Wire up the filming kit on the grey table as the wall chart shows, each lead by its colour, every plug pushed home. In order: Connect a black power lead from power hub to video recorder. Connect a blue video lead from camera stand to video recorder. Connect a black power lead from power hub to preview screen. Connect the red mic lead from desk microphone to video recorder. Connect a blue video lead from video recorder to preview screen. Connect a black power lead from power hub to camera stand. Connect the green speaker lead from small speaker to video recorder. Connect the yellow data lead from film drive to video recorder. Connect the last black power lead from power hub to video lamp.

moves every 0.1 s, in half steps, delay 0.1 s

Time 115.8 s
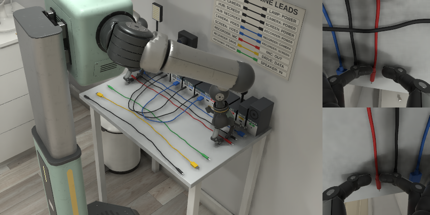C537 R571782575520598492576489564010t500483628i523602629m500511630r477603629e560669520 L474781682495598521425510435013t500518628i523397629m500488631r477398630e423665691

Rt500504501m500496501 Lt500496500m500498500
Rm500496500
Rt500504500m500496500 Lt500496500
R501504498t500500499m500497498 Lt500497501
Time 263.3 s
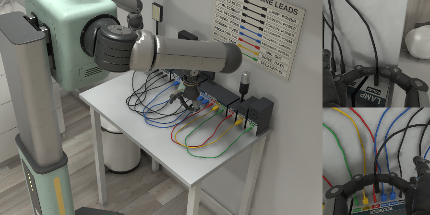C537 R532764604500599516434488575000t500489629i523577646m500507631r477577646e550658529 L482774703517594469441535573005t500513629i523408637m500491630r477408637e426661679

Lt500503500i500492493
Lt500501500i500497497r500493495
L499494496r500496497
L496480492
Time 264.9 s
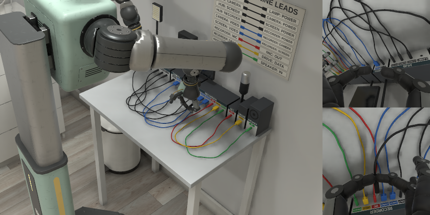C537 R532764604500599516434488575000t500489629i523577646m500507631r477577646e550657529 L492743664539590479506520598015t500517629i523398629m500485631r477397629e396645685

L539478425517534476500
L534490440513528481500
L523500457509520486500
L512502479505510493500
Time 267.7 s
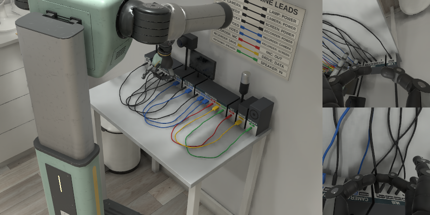C537 R501764664492599513407488533000t500489629i523577646m500507631r477577646e552657610 L449742688552585504480507598015t500517629i523398629m500485631r477397629e342647669

B508500532
B505500519
hold
hold
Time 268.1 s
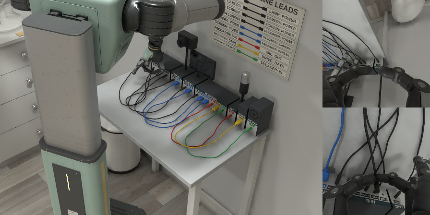C537 R492764672491599513404488525000t500489629i523577646m500507631r477577646e549657620 L439742692552585509472507596015t500517629i523398629m500485631r477397629e336647665

hold
hold
hold
R491500512496512501500
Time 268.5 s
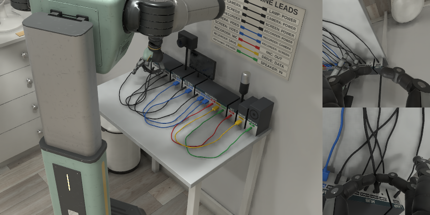C537 R493764671491599513404488526000t500489629i523577646m500507631r477577646e549657619 L439741691552585509472507596015t500517629i523398629m500485631r477397629e336647665

R484502525488528501500
R479504536481538502500
R479506541480542503500
R479510546481544502500
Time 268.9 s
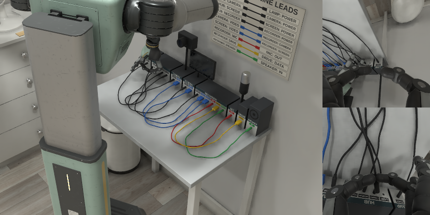C537 R489765678491600505412490547000t500489629i523577646m500507631r477577646e537660626 L439741692552585509472507596015t500517629i523398629m500485631r477397629e336647665

R483514543481544502500
R488520544484540502500
R496526541486534501500e389516529
R504528532491520502500i500500499m500489493r500501499e398512522
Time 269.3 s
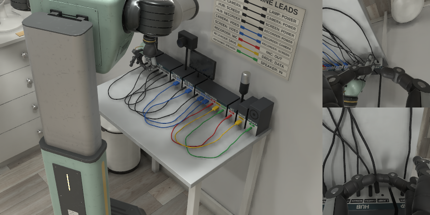C537 R486768687490599495429496570000t500489629i523577646m500507631r477577646e523664631 L439741692552585509472507596015t500517629i523398629m500485631r477397629e336647665

R509522526
R510514513
R506504501502500499500i500501500m500490494
R505498496
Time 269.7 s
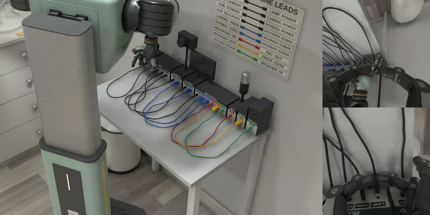C537 R487774693488599491436499577000t500489629i523577645m500507631r477578645e506667634 L439741692552585509472507596015t500517629i523398629m500485631r477397629e336647665

R502496496502500499500
hold
R501498494
hold
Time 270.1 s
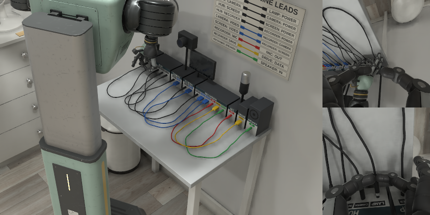C537 R487774693489599492436499577000t500489629i523578645m500507631r477578645e507666634 L439741692552585509472507596015t500517629i523398629m500485631r477397629e336647665

R502498496501500502500
R504498499501498504500
R507498500501498504500
R504498499
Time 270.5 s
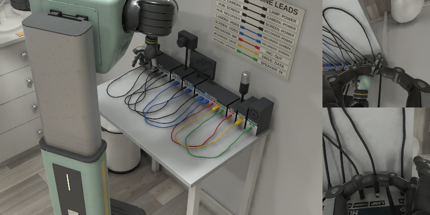C537 R487774693487599492435498576000t500489629i523578645m500507631r477578645e507667634 L439741692552585509472507596015t500517629i523398629m500485631r477397629e336647665

R504500499
R503500498
R506496498
R506494498
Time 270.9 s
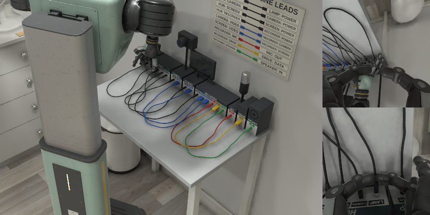C537 R488774694486599492435497576000t500489629i523578645m500507631r477578645e503668634 L439741692552585509472507596015t500517629i523398629m500485631r477397629e336647665

R506496498t500508495m500488492
R508496497m500486491
Rt500510493m500484489
Rt500511493m500483488
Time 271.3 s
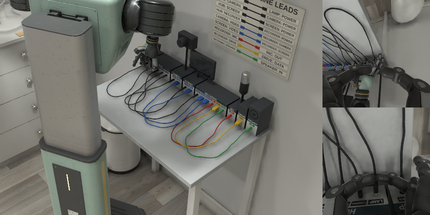C537 R488774695486599492435497576000t500489629i523578645m500506631r477578645e502668634 L439741692552585509472507596015t500517629i523398629m500485631r477397629e336647665

R506498495t500513491m500480485
R508498494508500494500
R511496494516498485500
R510492497521496482500
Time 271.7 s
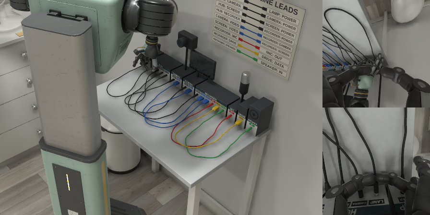C537 R489775694492600498434496575000t500489629i523578645m500506631r477578645e512667633 L439741692552585509472507596015t500517629i523398629m500485631r477397629e337647665

R509492498522496483500
R512492503514498489500
R516492508506498495500
R520492513503500498500
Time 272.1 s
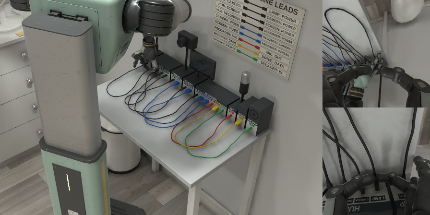C537 R489774694500600507432495573000t500489630i523578645m500507632r477578645e519667631 L439741691552585509472507596015t500517629i523398629m500485631r477397629e336647665

R524492515
R526492518
R528492521
R525492516
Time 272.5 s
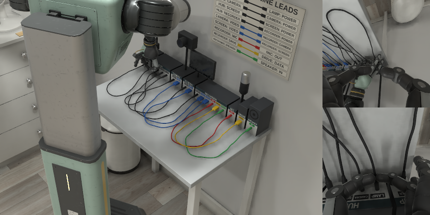C537 R490774695499600507432495573000t500489630i523578645m500507632r477578645e518667631 L439741691552585509472507596015t500517629i523398629m500485631r477397629e337647665

hold
R517494510
R507496502
R500498500
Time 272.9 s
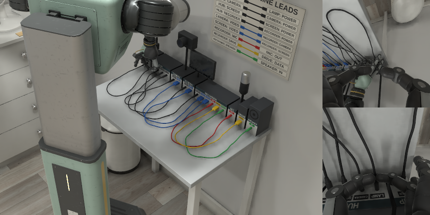C537 R490774695500600507432495573000t500489630i523578645m500507632r477578645e519667631 L439741692552585509472507596015t500517629i523398629m500485631r477397629e337647665

R498498497
R498496497
hold
Rt500512492m500481486r500499500
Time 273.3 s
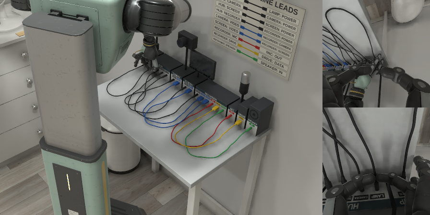C537 R490774695500600508432495573000t500489630i523578645m500507632r477578645e519667631 L439742692552585509472507596015t500517629i523398629m500485631r477397629e337647665

Rt500511493m500482488
Rt500512492m500482487
Rt500508494i500505497m500487490r500506498
Rt500501497i500514492m500498495r500513493
Rt500495499i500518489m500507498r500519489
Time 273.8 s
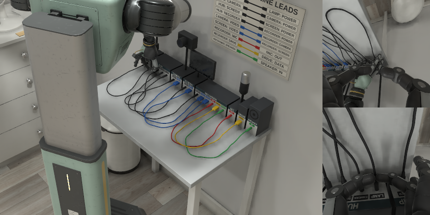C537 R490774695500600508432495573000t500489630i523580644m500507632r477580644e519667631 L439741692552585509472507596015t500517629i523398629m500485631r477397629e336647665

Rt500494500i500518488m500509499r500517489
Rt500494500i500514490m500509501r500512492
Rt500496500m500505501r500508493
Rt500499500m500501500r500505496
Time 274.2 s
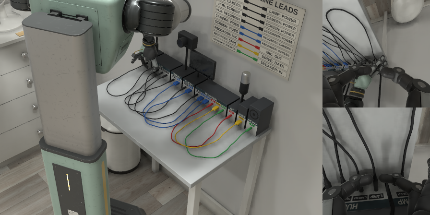C537 R489774695500600508432494573013t500484629i523600631m500515630r477598633e519667631 L439741692552585509472507596015t500517629i523398629m500485631r477397629e336647665

R502498496r500504497
R498484494
R494464489
R494450472
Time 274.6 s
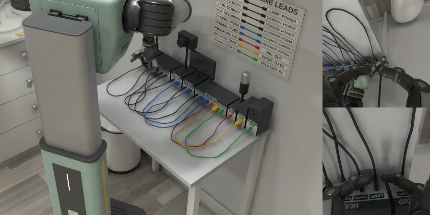C537 R489773695500600508432494573014t500483629i523602629m500515630r477603629e520666631 L439742692552585509472507596015t500517629i523398629m500485631r477397629e336647665

R495446451e552468493
R511442429503500498500e576466481
R529444408505500494500
R541448399507500492500
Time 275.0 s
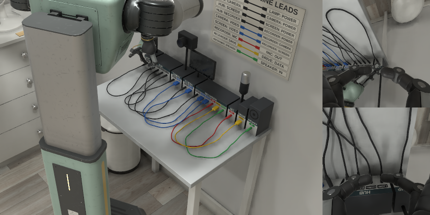C537 R489762686501600509432494573014t500483629i523602629m500515630r477603629e533659629 L439742692552585509472507596015t500517629i523398629m500485631r477397629e336647665

R548454398508500491500
R552462400510500490500e569464458
R557466399509500488500e561452461
R557468399507500490500e558446461
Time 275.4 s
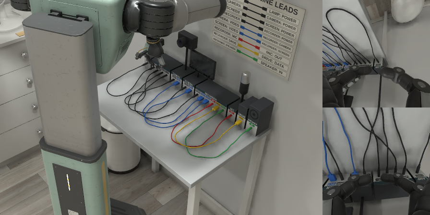C537 R501751662509598518431493572014t500483629i523602629m500515630r477603629e555650616 L439741692552585509472507596015t500517629i523398629m500485631r477397629e336647665

R560470397508502491500e553452455
R564474399508502491500e555464446
R565478401507500490500
R569490413509500488500
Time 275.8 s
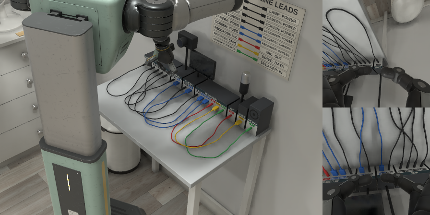C537 R514745640516596525432493573014t500483629i523602629m500515630r477603629e567643604 L439741692552585509472507596015t500517629i523398629m500485631r477397629e336647665

R572504426510500490500
R573520437508500491500
R573528445508500491500
R560526450507502492500
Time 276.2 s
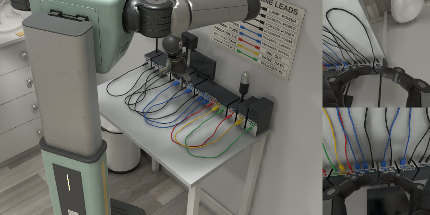C537 R530747625523592531431493572014t500483629i523602629m500515630r477603629e579646582 L439741692552585509472507596015t500517629i523398629m500485631r477397629e336647665

R540518457505500494500
R520510473
hold
hold
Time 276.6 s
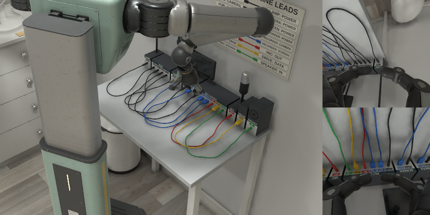C537 R538750617526590534431493572014t500483629i523602629m500515630r477603629e582648569 L439741691552585509472507596015t500517629i523398629m500485631r477397629e337647665

hold
R500498500
hold
hold
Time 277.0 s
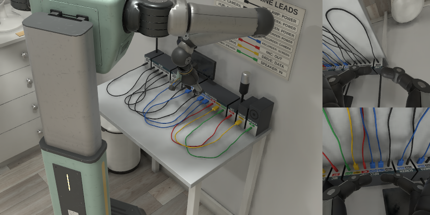C537 R537750618526590534431493572014t500483629i523602629m500515630r477603629e582648569 L439742692552585509472507596015t500517629i523398629m500485631r477397629e337647665

hold
hold
hold
hold
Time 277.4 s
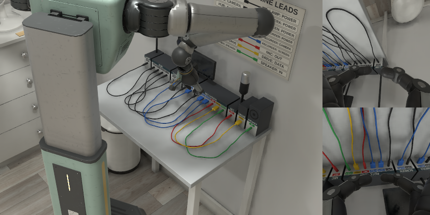C537 R537750618526590534431493572014t500483629i523602629m500515630r477603629e582647569 L439741692552585509472507596015t500517629i523398629m500485631r477397629e337647665

hold
hold
hold
hold
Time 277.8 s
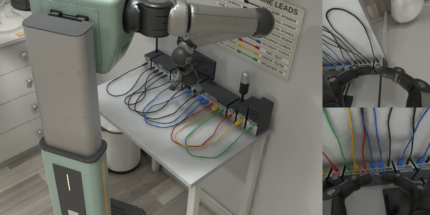C537 R538750618526590534431493572014t500483629i523602629m500515630r477603629e582647569 L439741692552585509472507596015t500517629i523398629m500485631r477397629e337647665

done
